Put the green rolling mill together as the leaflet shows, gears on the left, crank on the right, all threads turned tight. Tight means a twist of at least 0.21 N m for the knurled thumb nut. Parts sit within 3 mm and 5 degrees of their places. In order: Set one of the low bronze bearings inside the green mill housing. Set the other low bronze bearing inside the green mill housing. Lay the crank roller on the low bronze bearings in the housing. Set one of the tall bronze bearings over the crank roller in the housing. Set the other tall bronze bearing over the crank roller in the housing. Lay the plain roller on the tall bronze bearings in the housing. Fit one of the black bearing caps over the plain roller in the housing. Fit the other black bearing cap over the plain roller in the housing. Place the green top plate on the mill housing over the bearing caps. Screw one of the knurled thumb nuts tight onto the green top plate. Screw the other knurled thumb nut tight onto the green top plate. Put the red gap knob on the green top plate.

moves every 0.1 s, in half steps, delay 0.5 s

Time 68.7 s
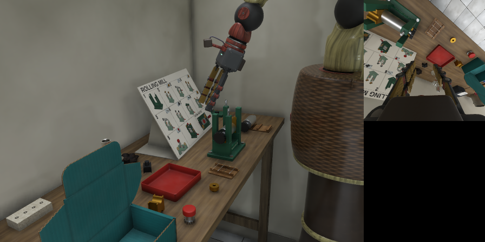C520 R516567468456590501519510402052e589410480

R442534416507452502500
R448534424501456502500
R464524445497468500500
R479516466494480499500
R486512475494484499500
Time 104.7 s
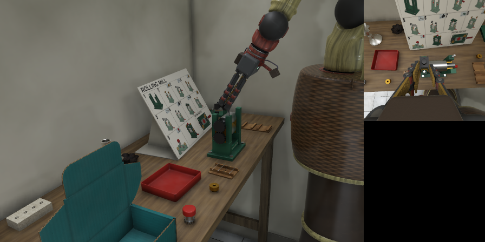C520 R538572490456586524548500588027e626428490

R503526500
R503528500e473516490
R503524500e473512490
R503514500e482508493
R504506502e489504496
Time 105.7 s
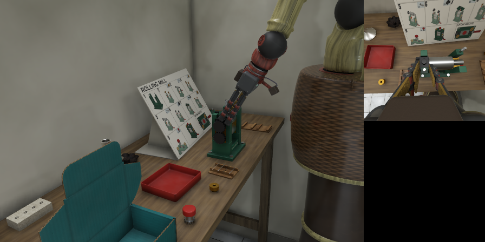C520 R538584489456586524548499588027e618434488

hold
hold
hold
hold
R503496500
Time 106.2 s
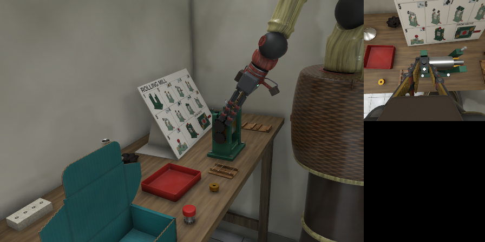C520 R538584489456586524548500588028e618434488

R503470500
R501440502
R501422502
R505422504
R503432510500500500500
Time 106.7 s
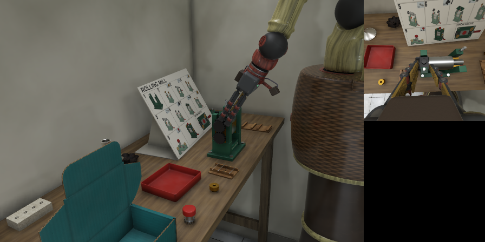C520 R538584489456586524548500588038e618434488

R499446526
R498464554501498502500e511474514
R497474580e512484516
R497482600506500501500e508496517
R498490607512500499500e498504514
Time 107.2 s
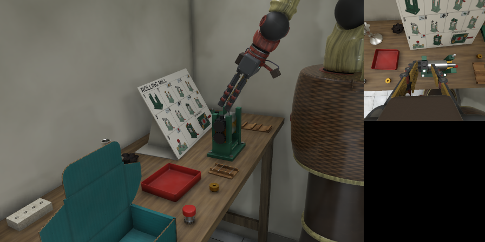C520 R538567490455586524547500588039e624421490

R496496608515500496500e482506513
R496500608516502495500e472508513
R496504608518504494500e465510516
R496506608518502491500
R497508610517502492500
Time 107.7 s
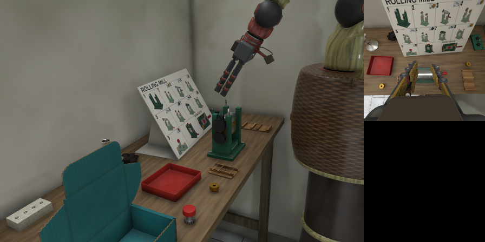C520 R537562511455586526546497589039e627417494

R497510610516502491500
R499514608514500492500
R495514606514500492500
R498520604512500493500
R498522604508500494500e459530548
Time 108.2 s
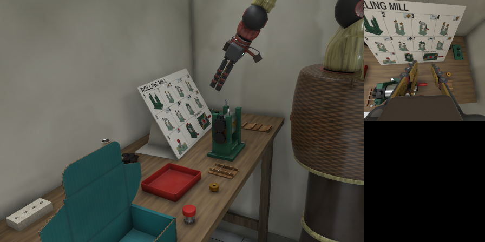C520 R534564540461584538546482587039e619419500

R497526602502498496500e462530556
R494528602497496500500
R496536601491494504500
R495540596486492508500
R496552588478490511500
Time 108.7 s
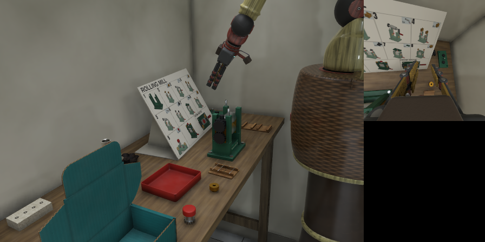C520 R533570568467583545544471585039e608426511

R496562575474490515500
R498572554474490515500
R497578530478492514500
R498580511487496510500
R499574498
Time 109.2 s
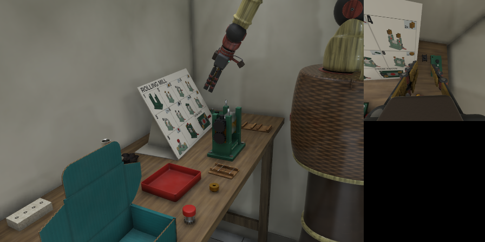C520 R531581594462586533539482590039e604437529

R500558493
R500542493e488540511
R499522496e488520511
R500506497
hold
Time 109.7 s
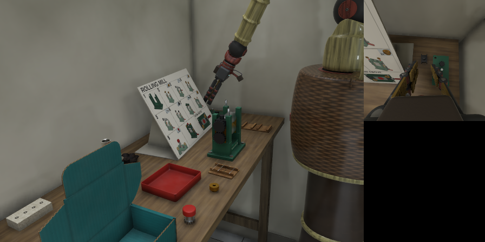C520 R531602603453587516535501594039e602457543

hold
hold
hold
hold
R502496496
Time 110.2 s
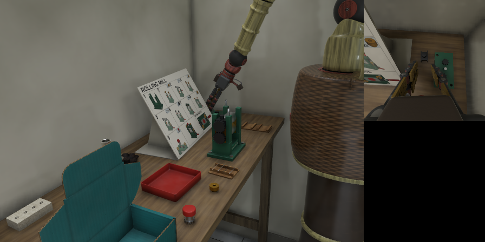C520 R531608603453586517535500594039e601462544

R502496496
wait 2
R485506504
R470516510500502500500
R464520512500504500500
R468516511500506500500
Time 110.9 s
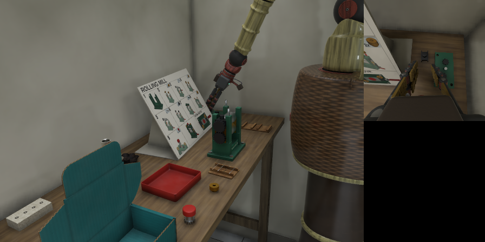C520 R531608602453586517535500594039e601462544

R480516507
R491518502
R499518498
R502516499
hold
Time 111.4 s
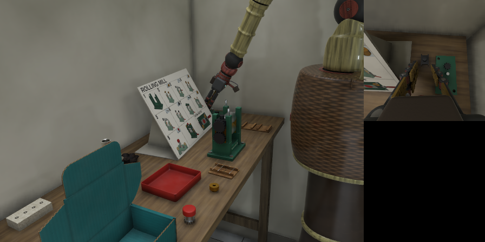C520 R524612605453587518537501593039e596466547

hold
hold
R503498498502500499475
hold
hold
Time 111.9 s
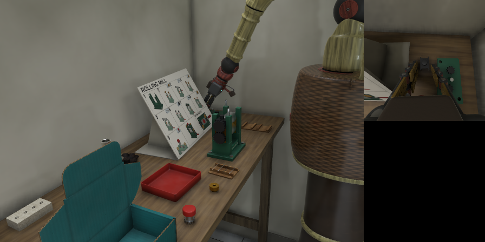C520 R522617606454587518538501593039e594471548

hold
hold
hold
hold
R500496497
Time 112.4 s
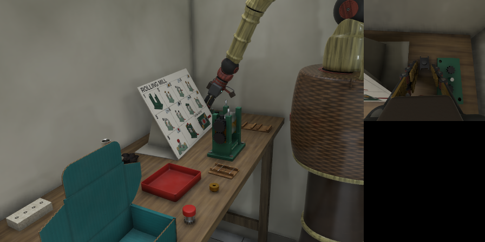C520 R522617606454587519538500593039e594471547

hold
hold
hold
hold
hold
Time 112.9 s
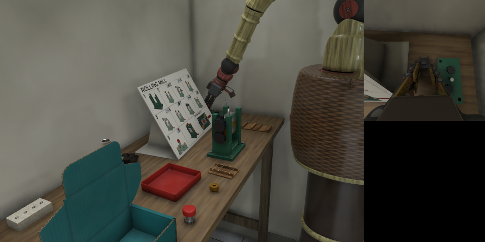C520 R522617606454587519538500593027e594471547

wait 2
R504494499
hold
R502496499
hold
R502492499
R511476494
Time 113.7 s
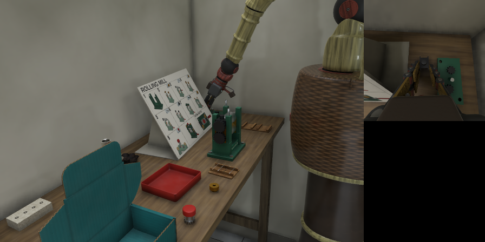C520 R522617606454587519538500593027e594471547

R524460489
R543446480500500503500
R560440473
R566430465501502504500
R564422459503502508500
R559418448503502508500
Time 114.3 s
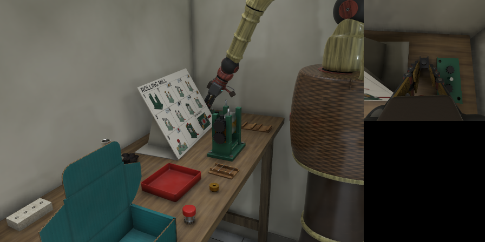C520 R524614605454587519538500593026e596467546

R550418437500502507500
R542422429496502505500
R537428422494500502500
R531434414491500502500
R526438408488500501500
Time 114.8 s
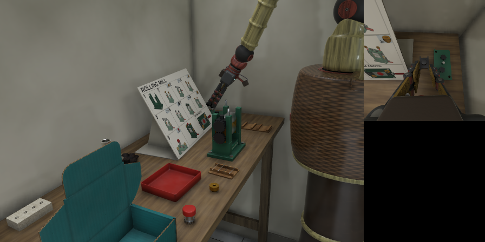C520 R539597597450584521539500592026e613452531

R522440403487500500500
R517444400487500500500
R512450396486500501500
R508456394484498499500
R504460395488498497500
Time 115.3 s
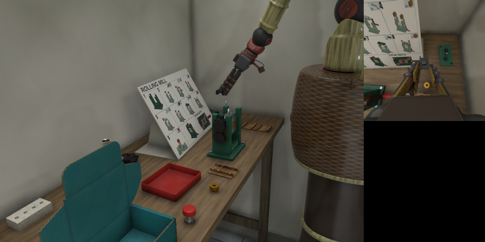C520 R550578577447583519540504591026e625435514

R500464393490500497500
R497470390495502496500
R497476390501504494500
R496486401507504492500
R495494414510504493500
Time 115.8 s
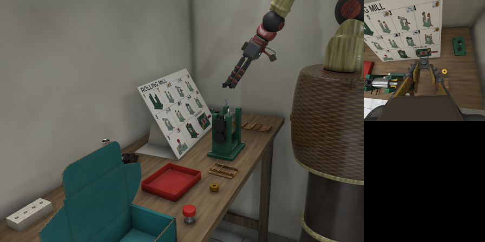C520 R553566550448585511541514590026e632419502

R494508432512504496500
R494522449515504496500
R498532467510502497500
R501536484504500499500
R503528498
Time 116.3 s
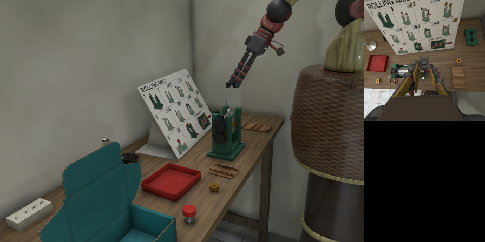C520 R552560522454587515546509589027e642415494

hold
hold
R503496500
hold
hold
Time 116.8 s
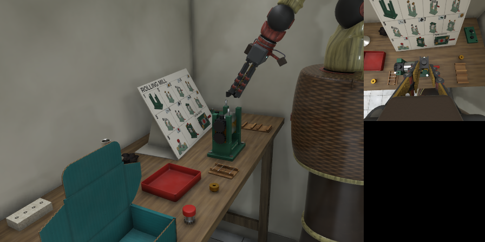C520 R550568512457587524548500588027e643426495

R503502500
R503512500
R503520500
R503522500
R503520500
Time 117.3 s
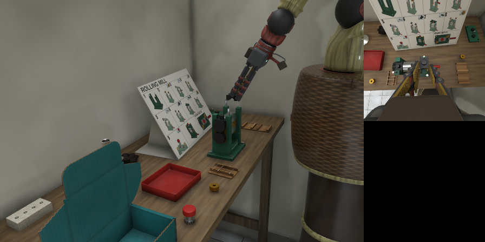C520 R550569512456587524548500588027e643426495

R503516500
R503516500
R503520500e484514499
R503524500e470510500
R503528500e459506498
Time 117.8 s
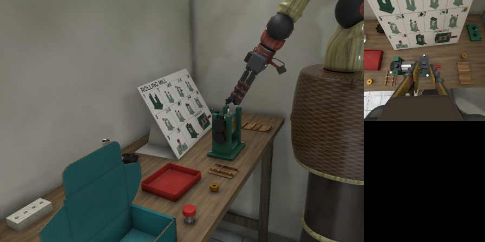C520 R550574512457587524548500588027e642431495

R503526500e459504498
R504520499e467506500
R504510499
hold
hold
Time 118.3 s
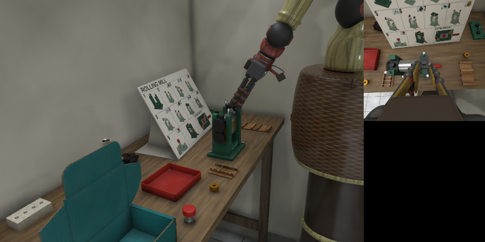C520 R550581512457587524548500588027e636434495

R503502500499502498512
hold
hold
hold
hold
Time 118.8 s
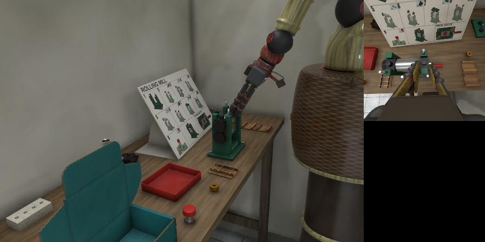C520 R550584512456587524548500588026e632434495

hold
R503502500
hold
hold
R504482502
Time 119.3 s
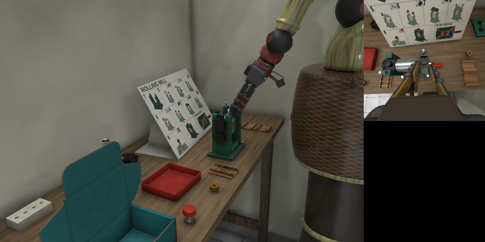C520 R550584512456587524548501587030e632434495

R504454502
R501428502
R504422502502500499540
R502428506497500500540
R501442514493498500540
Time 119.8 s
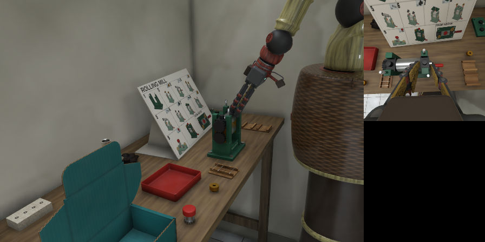C520 R550584512456587523548501588038e632433495

R498458537490498503540
R494474562485496504540
R492486579485496506540
R490494593488496507540e493520510
R488500601492496509500
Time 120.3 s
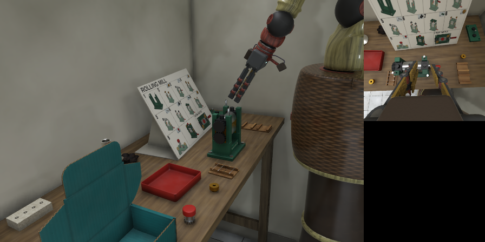C520 R550567513456587522548502588039e636418495

R489504606496498508500
R488508607502500509500
R489514606506502508500
R488518604510502507500
R490518603512502503500e463530548
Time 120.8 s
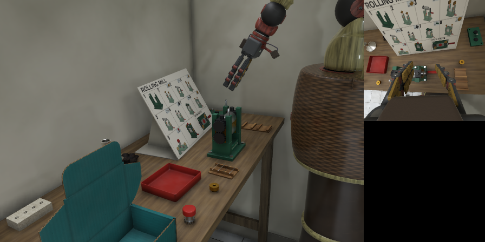C520 R547563532452587509544515589074e635421498

R490522603514504502500e454522562
R488526604514504502500e450520567
R488532601513504500500e454530569
R490534600512504499500
R490538597510504497500e460540567
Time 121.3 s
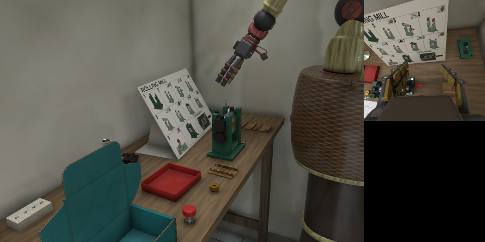C520 R543567560446583510542516590092e627430508

R489540596508502494500
R489544588504502489500
R492546576502502486500
R492544566501502484500
R494542552500502483500
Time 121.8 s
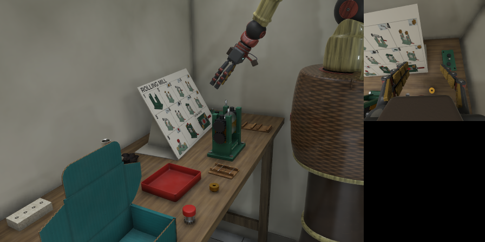C520 R540576588446582519543508590092e616437527

R494540539498502484500
R496538531496500485500
R496538528494500485500
R497542522494500485500
R499546516494500485500
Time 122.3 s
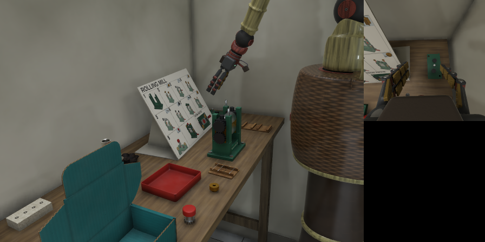C520 R538589609456587520544502590092e602442549

R500546510494500485500
R502540506496500488500
R503534500497500492500
R503518498
hold
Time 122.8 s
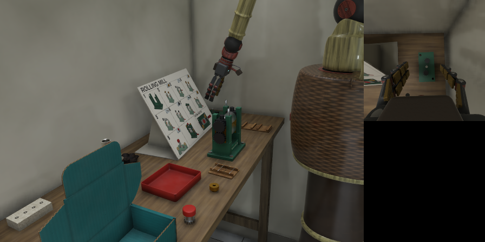C520 R537601618469594515544501590092e588445566

R500496497
hold
hold
R502498499
hold
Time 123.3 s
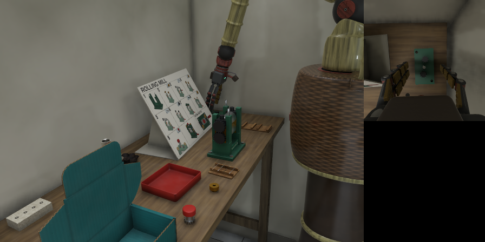C520 R537610619476597511544501590092e583450572

hold
R502498496
hold
hold
hold
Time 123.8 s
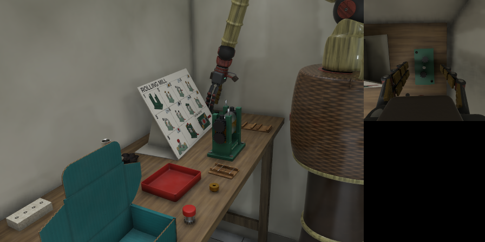C520 R537610620476597511544501590092e583451572

R504512495502500499500
R504526492
R504530492
R504524495
R504520495
R504514495
R502506496
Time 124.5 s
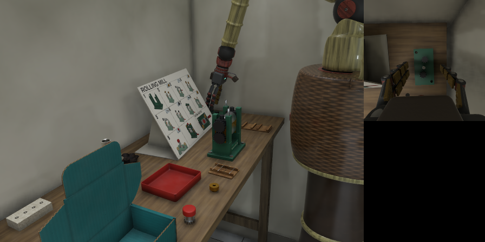C520 R537612619477597512544500590092e582453573

hold
R502498496
R502498496500502500463
hold
R502496496500500500500
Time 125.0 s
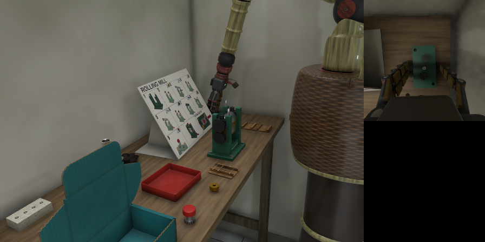C520 R537618619477597512544500590092e581458574

hold
hold
hold
hold
hold
